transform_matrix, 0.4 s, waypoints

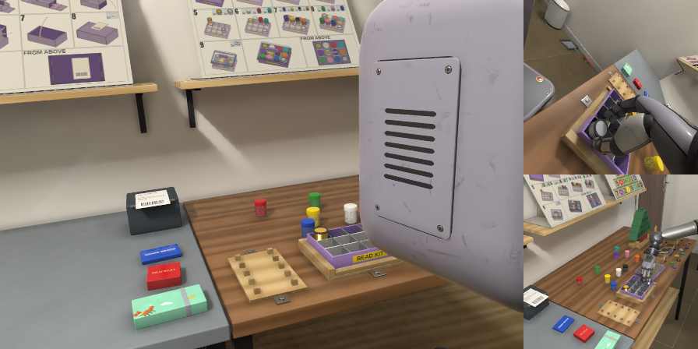R 346 -247 58, -1 2 -100, 26 97 2, 36, tips 13 15 105, 20 64 105, 5 64 106, -8 34 55. Base. Camera -136 309 367, 83 -50 -26, -53 -85 -7
matrix: -0.967 0.256 -0.005 0.346 0.255 0.967 0.024 -0.247 0.011 0.022 -1.000 0.058; gripper: 0.036; thumb: 0.013 0.015 0.105; index: 0.020 0.064 0.105; middle: 0.005 0.064 0.106; ring: -0.008 0.034 0.055
base: 0.000 0.000 0.000

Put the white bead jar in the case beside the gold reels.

matrix: -0.967 0.256 -0.006 0.346 0.256 0.966 0.025 -0.247 0.013 0.022 -1.000 0.073; middle: 0.005 0.064 0.105
